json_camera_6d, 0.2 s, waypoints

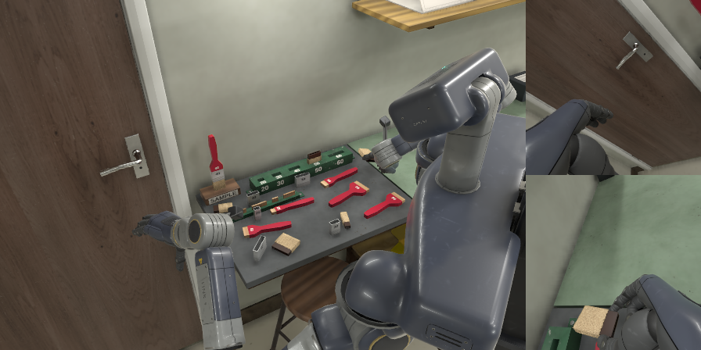R 363 -55 1506, -42 7 90, 91 4 42, 20, tips 15 21 124, 15 69 126, 6 44 64, -10 42 57, -22 42 51. L -221 162 1025, -30 67 68, 65 66 -37, 96, tips 15 12 123, 21 -106 124, 4 -106 125, -13 -107 122, -28 -104 102. Base. Camera 959, -7 -80 -60
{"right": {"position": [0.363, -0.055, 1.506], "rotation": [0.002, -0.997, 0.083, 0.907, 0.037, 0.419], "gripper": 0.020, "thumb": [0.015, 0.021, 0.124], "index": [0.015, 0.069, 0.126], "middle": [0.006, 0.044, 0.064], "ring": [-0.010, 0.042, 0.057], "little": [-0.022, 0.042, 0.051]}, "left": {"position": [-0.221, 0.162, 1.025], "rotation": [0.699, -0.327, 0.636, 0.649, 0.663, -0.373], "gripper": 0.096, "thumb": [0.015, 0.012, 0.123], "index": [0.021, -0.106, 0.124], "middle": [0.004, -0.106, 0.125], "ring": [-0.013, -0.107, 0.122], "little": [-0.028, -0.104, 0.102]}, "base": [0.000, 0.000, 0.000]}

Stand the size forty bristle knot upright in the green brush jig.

{"right": {"position": [0.346, -0.082, 1.510], "rotation": [0.277, -0.957, 0.082, 0.826, 0.281, 0.488], "gripper": 0.005, "thumb": [0.016, 0.030, 0.123], "index": [0.016, 0.061, 0.124], "middle": [0.006, 0.044, 0.063], "ring": [-0.010, 0.042, 0.056], "little": [-0.022, 0.042, 0.051]}, "left": {"position": [-0.221, 0.163, 1.025], "rotation": [0.699, -0.327, 0.636, 0.650, 0.663, -0.372], "gripper": 0.096, "thumb": [0.015, 0.012, 0.123], "index": [0.021, -0.106, 0.124], "middle": [0.004, -0.106, 0.125], "ring": [-0.013, -0.107, 0.122], "little": [-0.028, -0.104, 0.102]}, "base": [0.000, 0.000, 0.000]}
